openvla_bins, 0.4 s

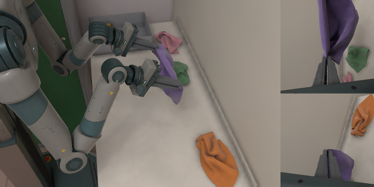R 133 -32 987, 83 14 54, -47 70 54, 5. L 61 -196 1140, 84 12 52, -44 71 55, 4. Base. Camera 1029, -1 -68 -73

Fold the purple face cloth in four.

131 120 123 128 129 127 13 132 136 131 116 130 127 2 128 128 128
